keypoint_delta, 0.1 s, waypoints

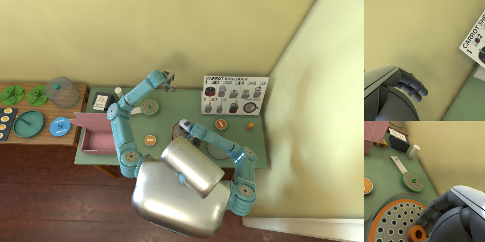R 18 1248 478, -3 100 0, -55 -1 84, 24, tips 14 24 125, 21 64 126, 4 62 125. L -70 1066 690, -1 100 0, -32 0 -95, 66, tips 15 -6 124, 21 -87 125, 4 -87 125. Base. Camera 1468, 0 92 40, 100 0 0

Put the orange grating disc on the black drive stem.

R500500499505500493495500509t501495500i500507500m500507500 L499499501502500498500500499t500500500i500500500m500500500 B500500500
